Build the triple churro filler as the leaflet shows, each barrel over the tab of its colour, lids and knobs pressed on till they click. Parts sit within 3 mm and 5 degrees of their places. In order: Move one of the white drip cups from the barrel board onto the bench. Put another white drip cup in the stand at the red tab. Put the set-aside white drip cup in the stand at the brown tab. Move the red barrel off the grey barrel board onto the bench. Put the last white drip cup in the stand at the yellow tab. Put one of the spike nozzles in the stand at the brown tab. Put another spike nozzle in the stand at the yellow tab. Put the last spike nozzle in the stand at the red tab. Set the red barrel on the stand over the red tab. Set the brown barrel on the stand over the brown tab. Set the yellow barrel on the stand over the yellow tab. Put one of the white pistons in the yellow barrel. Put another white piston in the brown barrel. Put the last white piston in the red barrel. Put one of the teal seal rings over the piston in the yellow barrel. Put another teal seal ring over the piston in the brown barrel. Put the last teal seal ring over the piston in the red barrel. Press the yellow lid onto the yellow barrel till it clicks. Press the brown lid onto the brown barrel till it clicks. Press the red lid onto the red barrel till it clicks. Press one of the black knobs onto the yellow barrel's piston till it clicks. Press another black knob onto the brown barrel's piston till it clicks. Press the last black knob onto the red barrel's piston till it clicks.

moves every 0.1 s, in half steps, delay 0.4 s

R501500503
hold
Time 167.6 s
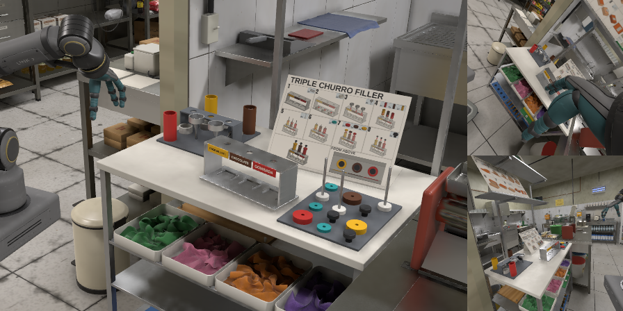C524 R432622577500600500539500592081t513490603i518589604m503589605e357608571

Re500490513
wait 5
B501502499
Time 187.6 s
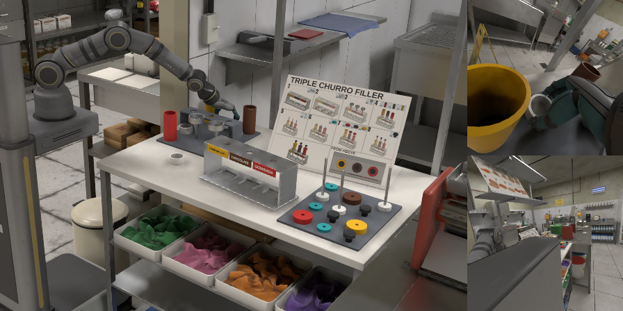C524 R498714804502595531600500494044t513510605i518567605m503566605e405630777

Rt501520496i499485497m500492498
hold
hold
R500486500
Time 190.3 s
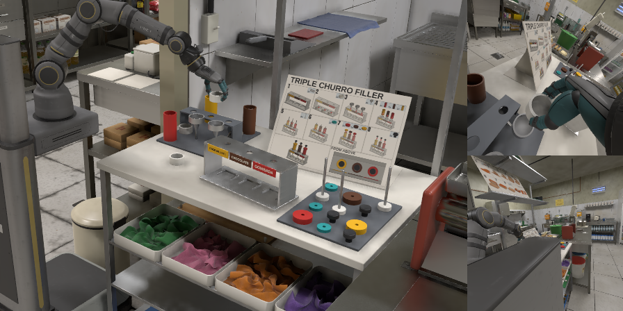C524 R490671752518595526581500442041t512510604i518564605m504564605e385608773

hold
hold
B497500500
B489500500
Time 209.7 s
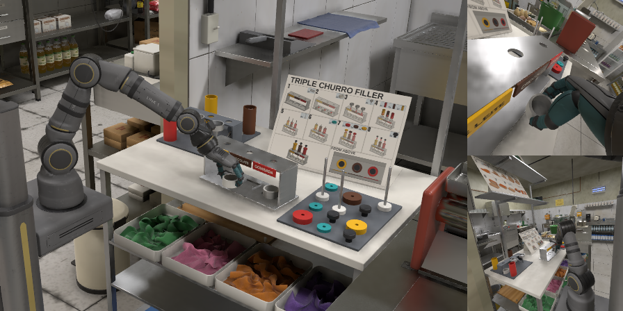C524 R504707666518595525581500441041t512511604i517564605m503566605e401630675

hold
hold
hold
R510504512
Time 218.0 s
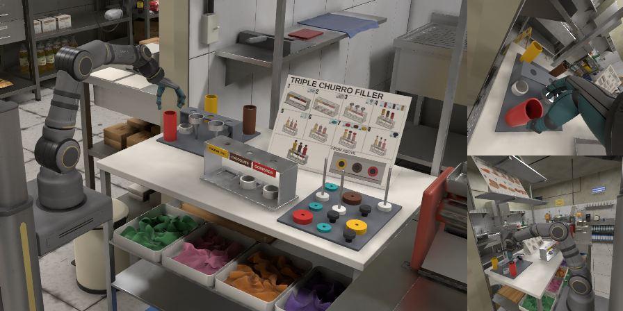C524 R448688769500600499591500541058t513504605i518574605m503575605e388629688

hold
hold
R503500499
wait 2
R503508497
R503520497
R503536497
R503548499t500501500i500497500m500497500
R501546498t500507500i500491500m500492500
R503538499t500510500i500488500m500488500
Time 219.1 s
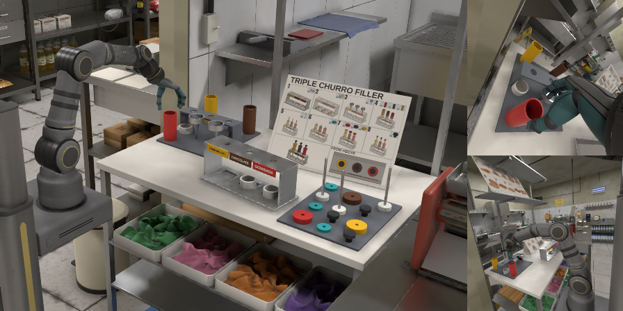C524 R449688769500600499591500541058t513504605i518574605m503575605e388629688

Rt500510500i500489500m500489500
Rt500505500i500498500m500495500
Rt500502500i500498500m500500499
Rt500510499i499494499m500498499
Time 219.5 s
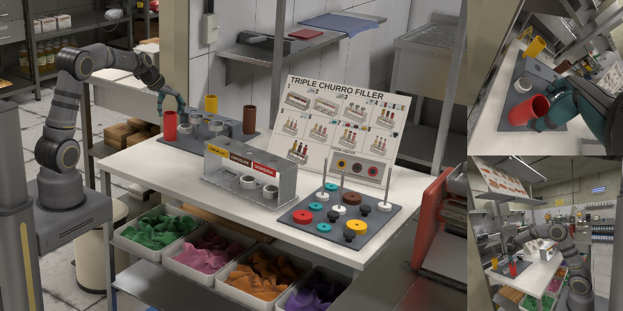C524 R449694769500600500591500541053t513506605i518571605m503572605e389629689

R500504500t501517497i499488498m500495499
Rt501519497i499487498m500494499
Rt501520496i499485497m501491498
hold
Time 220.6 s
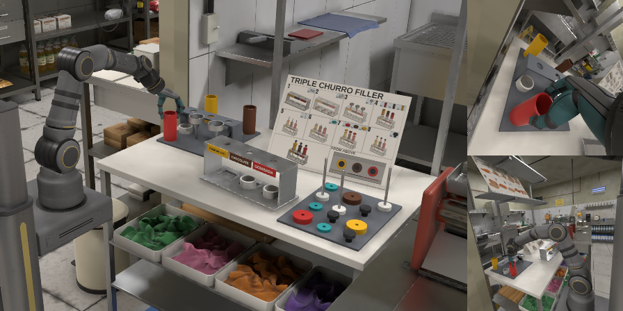C524 R449697769500600500591500541040t513511605i518564605m504564605e389630690

R413500394499540502500
R411502392499540502500
R416502398499538502500
R423502407500534500500e449500429
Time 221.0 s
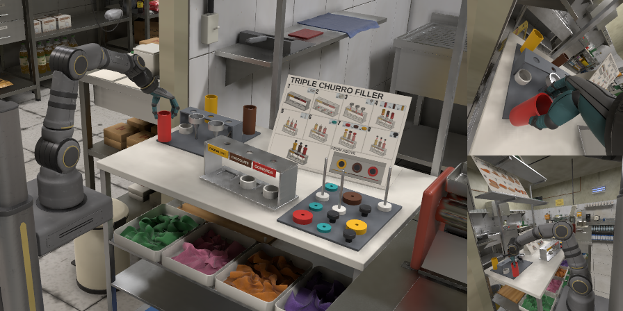C524 R443695762500600500595500533040t513511605i518564605m504564605e384627684

R438506425498528499500
R451510440497524501500
R469516461497516501500
R483520477
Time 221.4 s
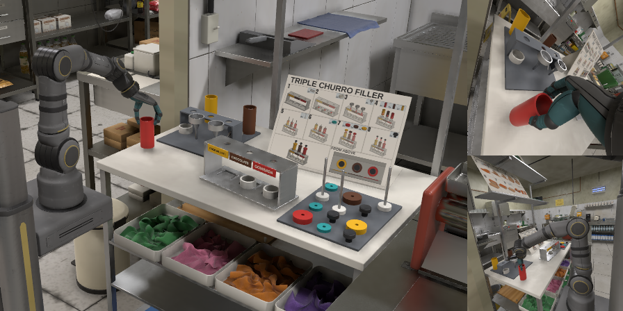C524 R430695747500600501599500513040t513511605i518564605m504564605e376625671

R493520489
R498516495
hold
R500506500
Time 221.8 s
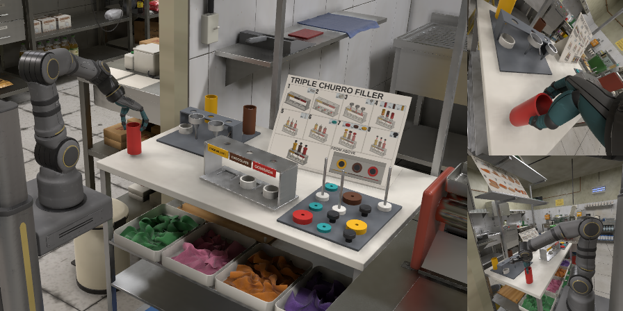C524 R421696736500600500600500500040t513511605i518564605m504564605e371625663

hold
R502504501
hold
hold
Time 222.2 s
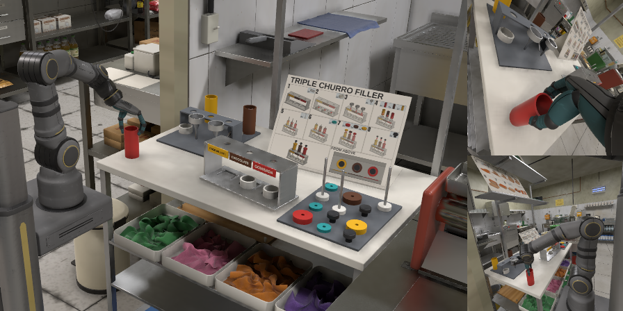C524 R420699735500600500600500498040t513511605i518564605m504564605e371625663

Rt500510499i500493499m500496500
Rt500501500i500500501m500500501
Rt500499500i500501500m500501500
Rt500499500i500502500m500502500
Rt500498500i500502499m500502499
Rt500498500i500503500m500503500
Rt500494500i500508500m500507500
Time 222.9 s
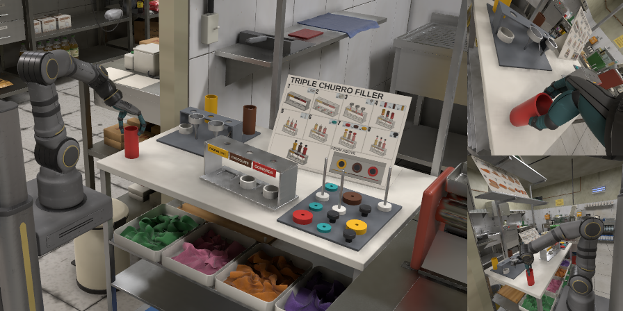C524 R420699735500600500600500498043t513510605i518565606m503565606e371625663

Rt500496500i500507500m500507500
hold
hold
R502492501
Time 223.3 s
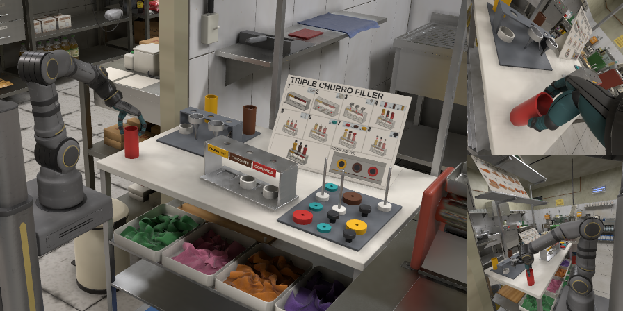C524 R420699735500600500600500498047t513508605i518567605m503567605e371625663

R502478501
R504460501503502499500
R510446508507506498500
R524452521517512495500
R545470541526518492500
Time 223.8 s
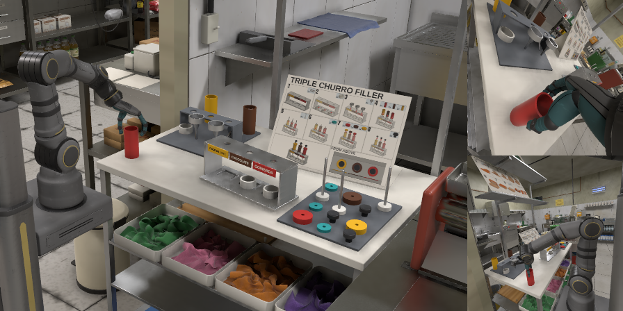C524 R420699735500600500600500498057t513504605i518574605m503574605e371625663

R563498561534522489500
R575522576537526486500
R582540587540526483500
R583554594541526481500
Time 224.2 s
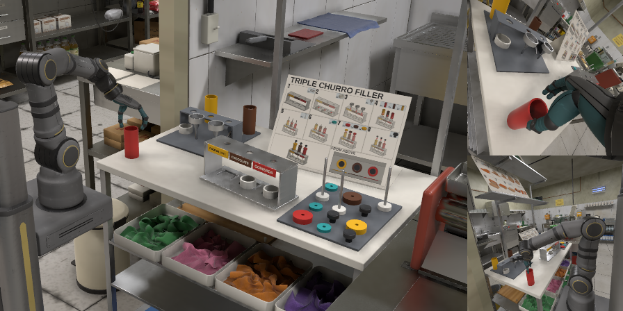C524 R421693736501600503600499496057t513504605i518574605m503574605e370626661

R583566595542524479500
R580576597540522478500
R574580595535520479500
R566578588530518481500
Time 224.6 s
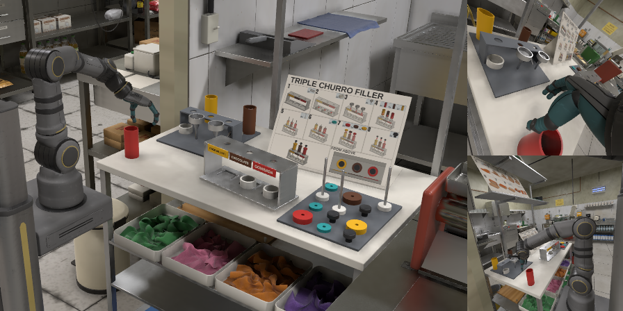C524 R431693746509598520598495483058t513504605i518574605m503574605e374625670

R553568572525514483500
R539554552519510488500
R524536534
R513520517508502494500
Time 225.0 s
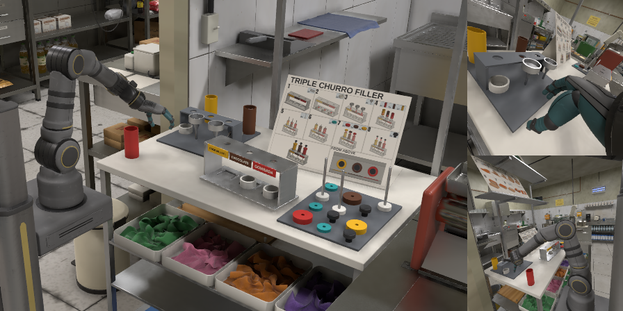C524 R444703761522590536594489469058t513504605i518574605m503574605e385627685

hold
R503502503
hold
R502500501500500500500
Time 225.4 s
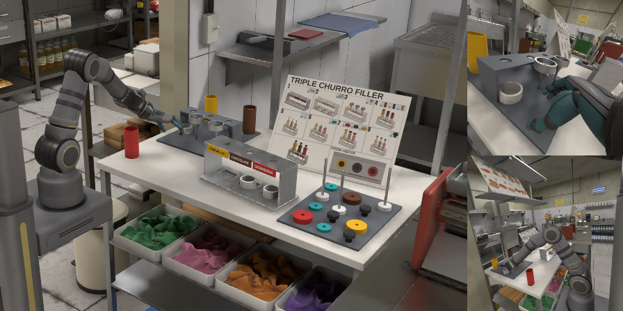C524 R451712771531584544591487462058t513504605i518574605m503574605e392633697

hold
hold
hold
hold
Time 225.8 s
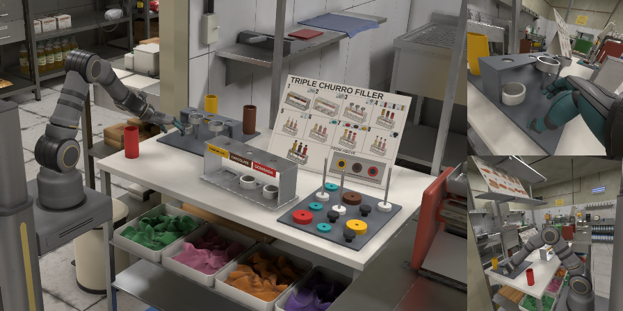C524 R452713772532583546591486461058t513504605i518574605m503574605e392634698

R507500509
R514502520503500499500
R522504533503500497500
R528506542506500496500
R530506547
R531506545
R529506542
R528506540t500503500i500497500m500497500
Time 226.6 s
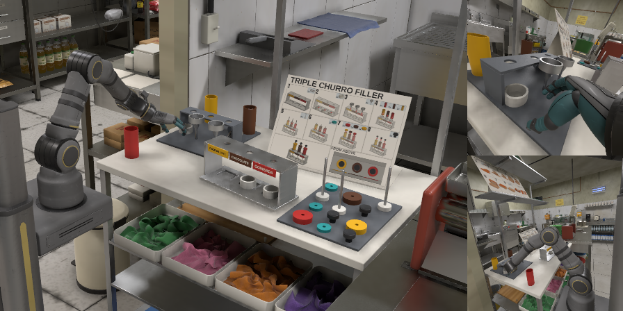C524 R453714775533583546591486461058t513504605i518574605m503574605e393635700

R524504534t500509500i500491500m500492500
R520502528t500512500i500488500m500488500
R512502519t500507500i500496500m500493500
Rt500501500m500502500
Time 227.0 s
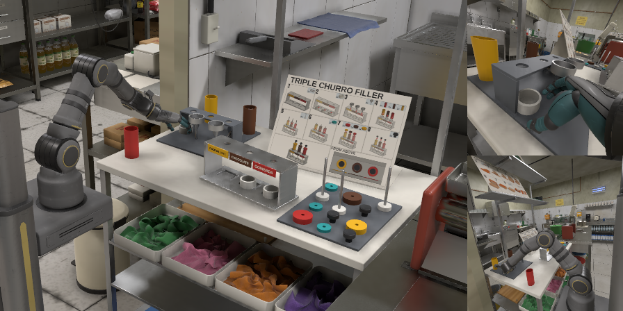C524 R458715782534581547591485460058t513504605i518574605m503574605e396639705

Rt501507499i499494499m500503499
R501500503t502514498i499488499m500499499
hold
Rt502517497i500483498m500493500
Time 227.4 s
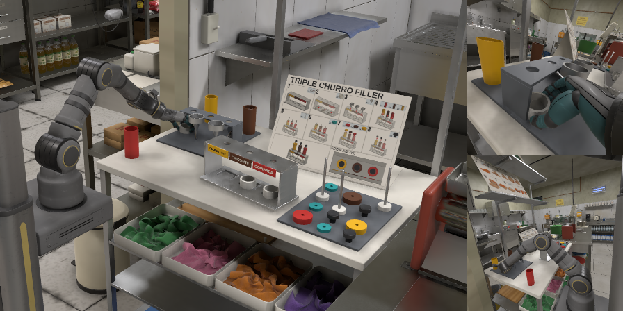C524 R461715786534581547591485460041t512513605i518569605m503564605e398643709

Ri500482497m500494499
Rt502517496m500494499
hold
hold
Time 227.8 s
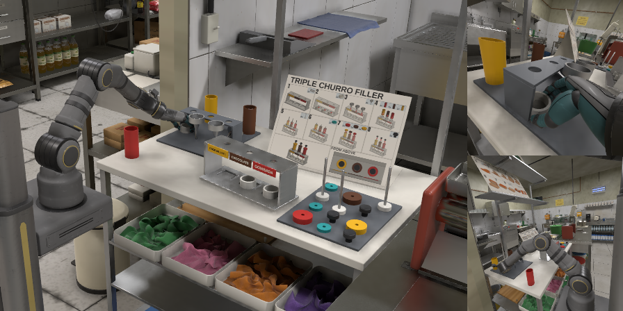C524 R461715787534581548591485461040t512515604i517569605m503565604e398643709

R494498494
R489498483
R480496472
R473496463
R467496454
R465498445
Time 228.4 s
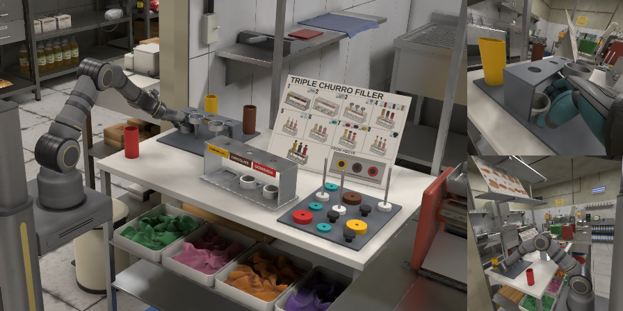C524 R461715787534581548591485460038t512515604i518568605m503563605e398643709

R460498439t503519496
R459498436
R463498444
R471500456
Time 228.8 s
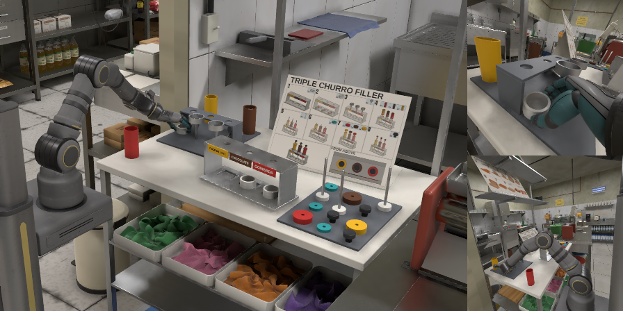C524 R457715782534581548591485461038t512514604i518567605m503563605e396639706

R483500471
R491500484
hold
hold
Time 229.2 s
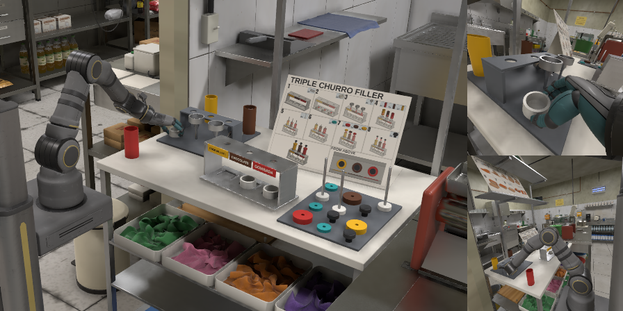C524 R451714773534581548591485461038t513514604i518567605m503563605e392634700

hold
hold
hold
R502502501
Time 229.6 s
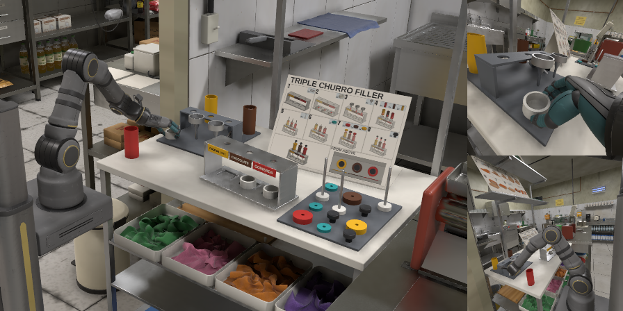C524 R449715769534581548591485461038t513514604i518567605m503563605e390633697

R502504501t502514498i499488499m500497500
Rt501505500i500496500m500499500
Rt500499500i500501500m500501500
Rt500499500i500501500m500502500
Rt500499500i500502500m500502500
Rt500498500i500502500m500503500
Rt500494500i500505500m500507500
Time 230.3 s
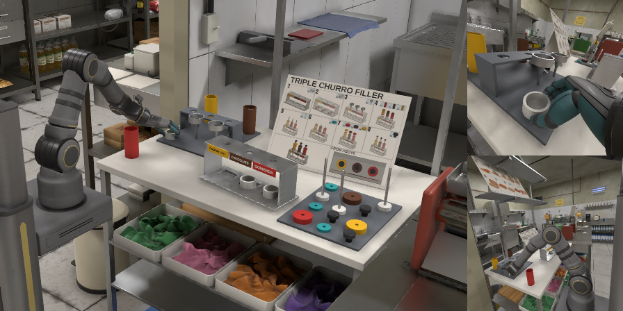C524 R449715769534581548591485461039t513513604i518568605m503563605e391633697

Rt500490500i500509500m500511500
Rt500492500i500506500
Ri500502500m500506500
hold
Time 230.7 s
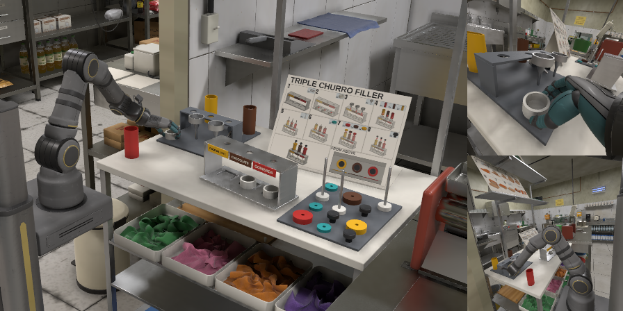C524 R449715769534581548591485461043t513511605i518570605m503565605e391633698

R502500501496502505500
R505500504492502510500
R508498507482502519500
R511496510477500528500
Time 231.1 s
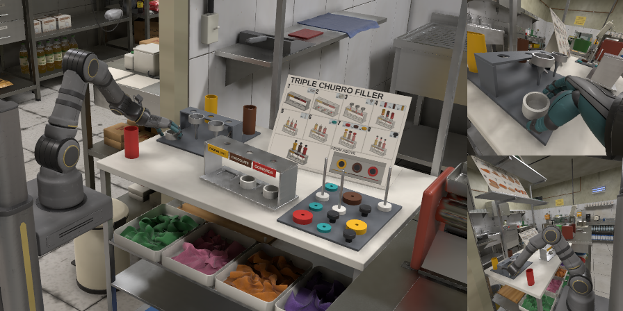C524 R449715769534581548591485461061t513503605i518577606m503575605e391633698

R512496513473500533500
R512496513473498533500t500502500i500498500m500497500
R509498512477498528500t500508500i500493500m500491500
R506498508484498520500t500512500i500489500m500488500
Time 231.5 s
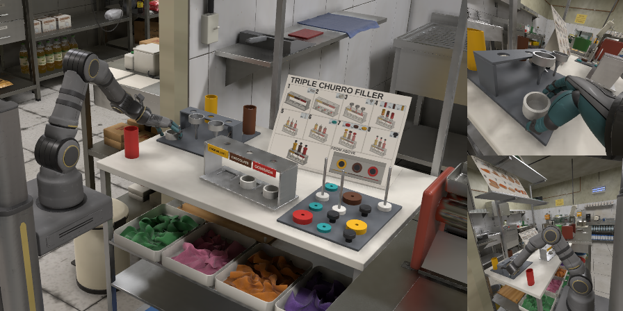C524 R449715770531584545591487460062t513502605i518577606m503577605e391633698

R502498505491498514500t500511500i500489500m500488500
Rt500510500i500490500m500495500
R502500501t500502500i500499500m501500500
Rt500511499i499495499m500499499
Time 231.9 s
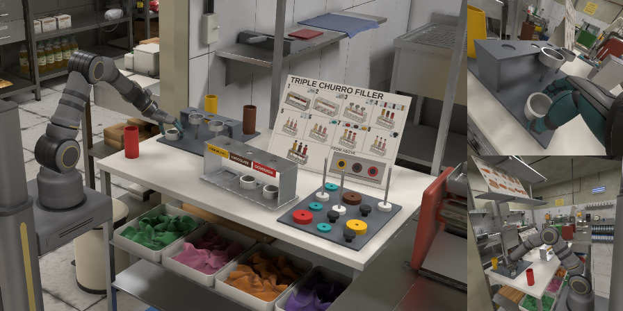C524 R451715771517593532592496461057t513504605i518574606m503573605e395635699

Rt501518497i499491498m500495499
Rt501519497i499489498m500494499
Rt502520496i499487498m500492499
Ri499486498
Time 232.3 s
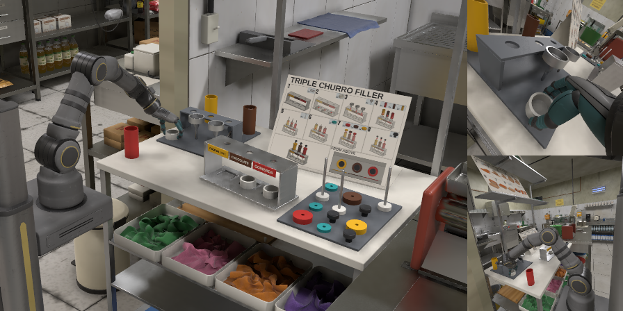C524 R451715772511595528593500462044t513510605i518567606m503566605e396636700

Rt501520496
hold
hold
R501484496
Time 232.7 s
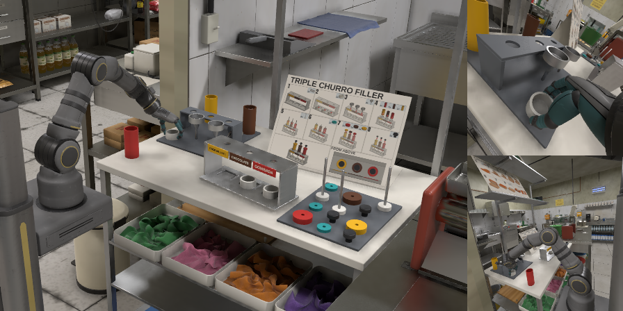C524 R451715772511595528593500462042t513512605i518567605m503566605e396636700

R504468489
R511456457501504498500
R519452422
R525454388500508500500
R531456365500508500500
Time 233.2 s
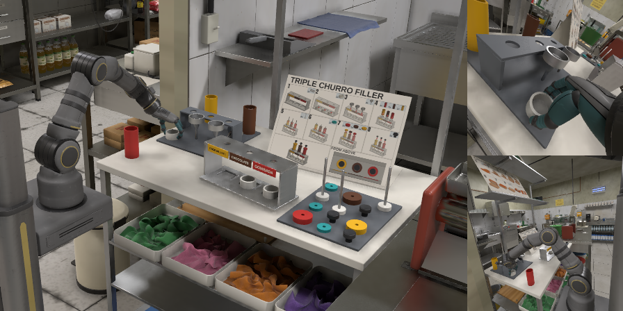C524 R451715772511595528593500462042t513511605i518566605m503566605e396636700

R533460355499510502500
R533462348500508500500
R534462346497508501500
R534462346498508499500
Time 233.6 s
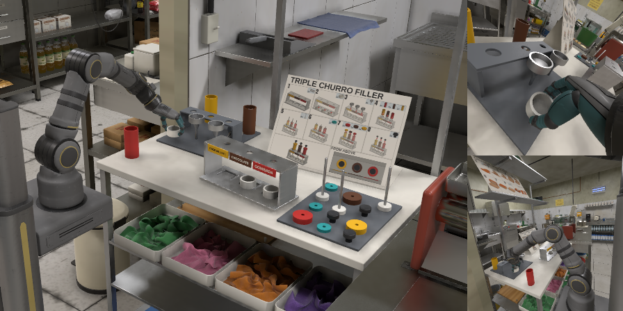C524 R453708763512595529592500461042t513512605i518566605m503566605e393631693

R533462348497510501500
R535462349500510500500
R535462349500510500500
R535462349500510500500
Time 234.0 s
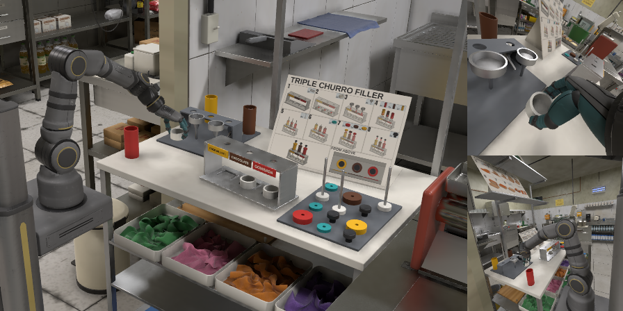C524 R457703744513595528590500457042t513512605i518566605m503565605e385626679

R538466348500510500500
R541472349497510501500t499520496m501493498
R550484350497510501500
R559502358498512499500
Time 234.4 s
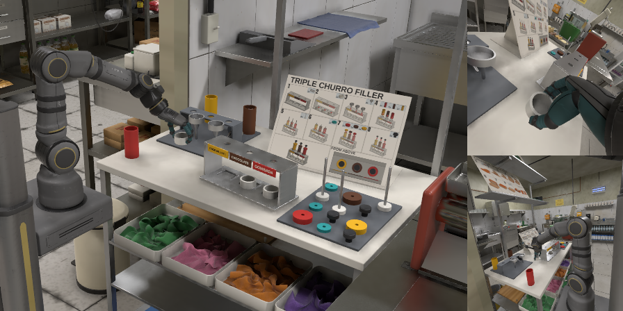C524 R463696718515595528588500453042t513512604i518566605m503565605e376625669

R572532381500512500500
R583564411500512500500
R584586456498512499500
R575596491
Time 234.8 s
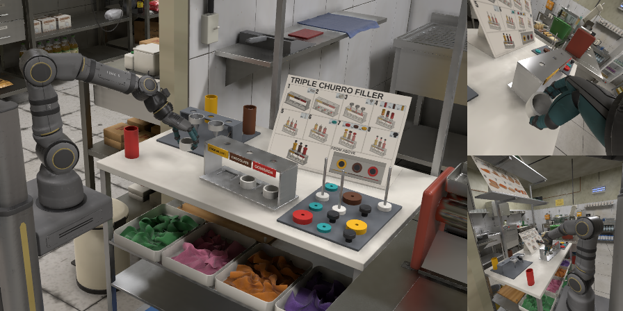C524 R470692695516595527586500448041t512512604i518566605m503565605e370625663

R557582514
R539562522501504498500t502519497i500487498m501492498
R521538518
Rt502517497i500489498m501493498
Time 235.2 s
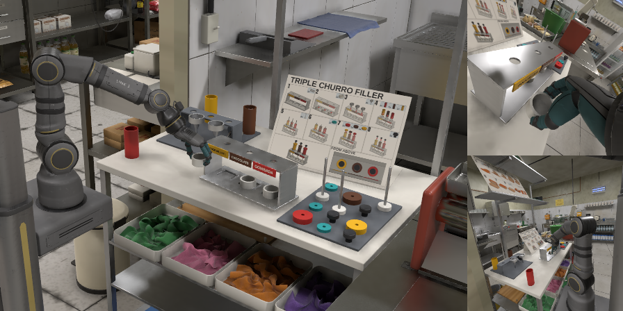C524 R479697680517595526583501444041t511512604i518566605m503565605e379625667

Rt502514498i499491499m501495499
R503502503500500500500
hold
Rt501516498i499489499m500494499
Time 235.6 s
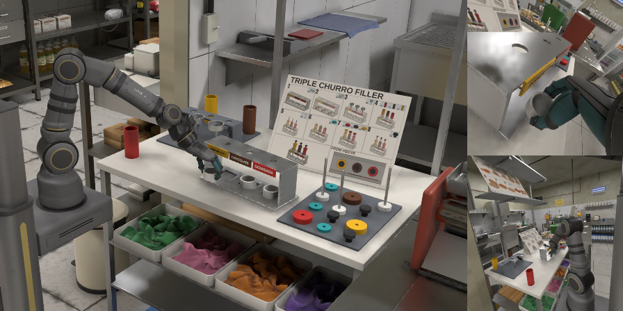C524 R488709682518595525581500441041t512512604i518566605m503565605e390626673

Rt501518497i499488498m500493498
Rt501520496i499487497
Rt501514498i499491499m501495499
hold
